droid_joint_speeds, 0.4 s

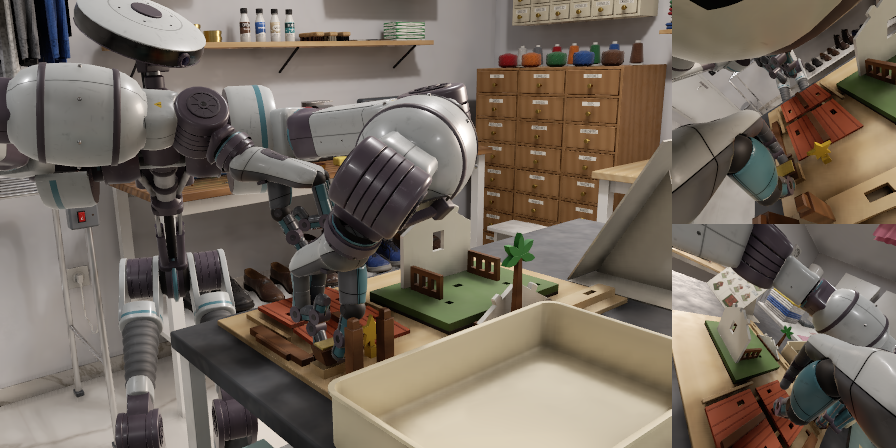R joints 142 25 -96 122 60 -47 60, 591 216 131, 13 22 -97, 53 80 26, 6, tips 21 39 154, 23 77 155, 9 54 93. L joints -45 146 78 70 134 -105 -117, 771 188 51, -2 -2 -100, 91 42 -3, 10, tips 21 -35 153, 24 -77 154, 9 -54 86. Torso joints 291. Camera 1518 12 396, -94 24 -24, 26 97 -3

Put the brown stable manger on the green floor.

[0.00, 0.00, 0.00, 0.00, 0.00, 0.00, 0.00, 0.94, 0.000, 0.000, 0.000, 0.000, 0.000, 0.000, 0.000, 0.000, 0.000, 0.13, -0.05, 0.02, 0.03, 0.08, -0.12, 0.07, 1.00, 0.000, 0.000, 0.000, 0.000, 0.000, 0.000, 0.000, 0.000, -0.008, 0.000]
